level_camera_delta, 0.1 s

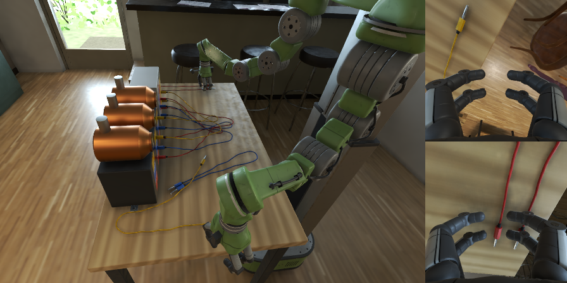R -9 657 1261, 4 100 2, -34 0 94, 33, tips 18 -25 130, 18 24 130, -18 25 130, -18 -25 130. L 70 573 231, 0 100 0, 60 0 -80, 34, tips 18 25 131, 18 -25 131, -18 -25 130, -18 25 131. Base. Camera 672, 4 66 75, 100 -6 0

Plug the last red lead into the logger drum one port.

R500515501500500500501t500500500i500500500m500501500r500500500 L500500500500500500499t500500500i500499500m500500500r500500500 B500500500
